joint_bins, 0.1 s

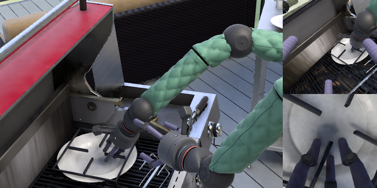R joints -20 77 -4 63 117 -34 3, 765 67 172, 53 -5 -85, 74 -47 49, 32. L joints 34 2 25 112 97 60 28, 552 280 452, 82 -56 -13, -56 -83 4, 102. Torso joints 320. Camera 238 1169 1145, 29 -80 -52, -95 -32 -5

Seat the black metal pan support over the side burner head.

128 128 128 128 128 128 128 0 128 128 128 128 128 128 128 255 128
